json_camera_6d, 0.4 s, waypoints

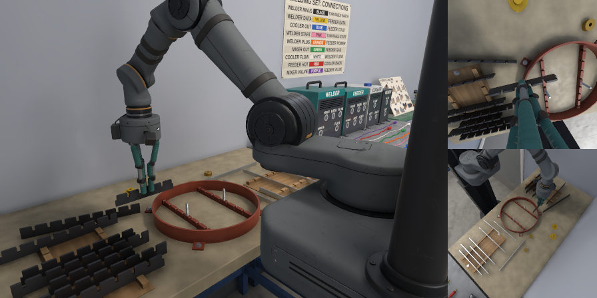R -213 106 824, 1 96 30, 32 -28 91, 10. Base. Camera 440, -1 -95 -30
{"arm": {"position": [-0.213, 0.106, 0.824], "rotation": [-0.948, -0.087, 0.306, 0.318, -0.282, 0.905], "gripper": 0.010}, "base": [0.000, 0.000, 0.000]}

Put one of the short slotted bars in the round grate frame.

{"arm": {"position": [-0.133, 0.078, 0.931], "rotation": [-0.948, -0.086, 0.308, 0.319, -0.286, 0.903], "gripper": 0.000}, "base": [0.000, 0.000, 0.000]}
